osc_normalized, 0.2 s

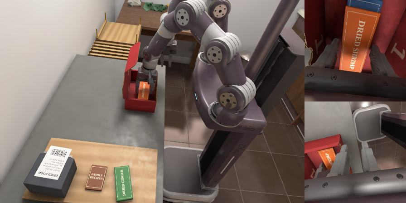R 283 -173 1020, -13 -1 -99, -99 0 13, 28. L 381 -73 910, 7 1 -100, 100 0 7, 65. Base. Camera 378 731 1636, -4 -71 -71, -99 -5 11

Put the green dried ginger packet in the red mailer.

[0.000, 0.000, 0.000, 0.000, 0.000, 0.000, 0.40, -0.019, 0.001, 0.203, 0.000, 0.000, 0.000, -0.38, 0.000, 0.000, 0.000]
